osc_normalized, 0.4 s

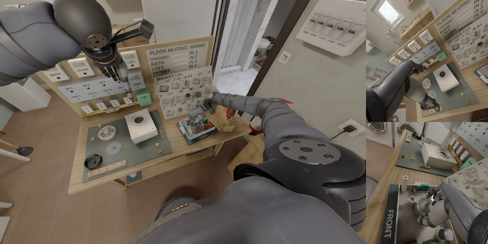R 520 -322 48, -20 11 -97, 51 86 -1, 38, tips 15 10 124, 15 82 126, 6 43 70, -10 40 61, -21 39 55. L 514 -22 460, 0 0 -100, -100 0 0, 96, tips 15 12 123, 21 -106 124, 4 -106 125, -13 -107 122, -28 -104 102. Base. Head -27 53. Camera 116 -34 714, 54 -28 -79, -45 -89 0

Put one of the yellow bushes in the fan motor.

[-0.008, -0.007, 0.162, 0.000, 0.001, -0.007, 0.24, 0.001, 0.009, 0.000, 0.000, 0.000, 0.000, 0.000, 0.001, 0.015, 0.001, -0.003, 0.009, -0.003, 0.000, 0.015, 0.000, 0.000, 0.000, 0.000, 0.000, 0.000, -1.00, 0.000, 0.000, 0.000, 0.000, 0.000, 0.000, 0.000, 0.000, 0.000, 0.000, 0.000, 0.000, 0.000, 0.000, 0.000, 0.000, 0.000, 0.000, 0.000, 0.000]
